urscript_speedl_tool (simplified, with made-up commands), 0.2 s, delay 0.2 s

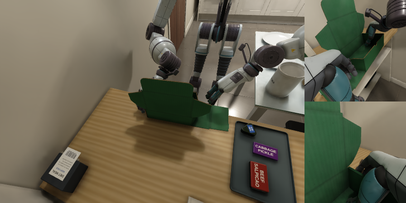R -90 623 435, -4 82 -56, -98 -15 -16, 60, tips 21 18 153, 30 98 155, 6 99 154. L 239 597 474, -22 95 20, 81 6 58, 60, tips 22 -18 153, 30 -98 155, 6 -98 154. Base. Camera 1500, -10 79 60, 99 13 0

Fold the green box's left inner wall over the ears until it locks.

right: speedl(in_tool([0.000, 0.000, 0.000, 0.00, 0.00, 0.00]), a=5)
right: rq_move(125)
right: set_thumb([0.000, 0.000, 0.000])
right: set_index([0.000, 0.000, 0.000])
right: set_middle([0.000, 0.000, 0.000])
left: speedl(in_tool([-0.039, 0.069, -0.018, -0.16, -0.33, 0.09]), a=5)
left: rq_move(127)
left: set_thumb([0.000, 0.000, 0.000])
left: set_index([0.000, 0.000, 0.000])
left: set_middle([0.000, 0.000, 0.000])
set_base([0.000, 0.000, 0.00])
